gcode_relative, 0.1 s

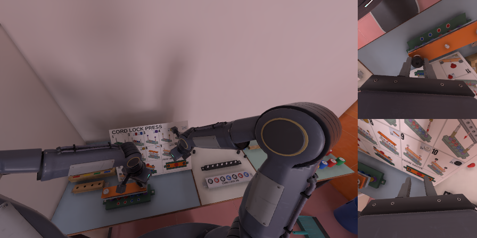R 443 -77 160, 33 19 -93, 50 -87 0, 32. L 350 107 128, 0 0 -100, 52 85 0, 29. Base. Camera 57 -15 735, 76 -14 -64, -18 -98 0

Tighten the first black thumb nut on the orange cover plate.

T2 G91 G1 X0.0 Y0.0 Z0.0 A0.0 B0.0 C-1.4 S43.7
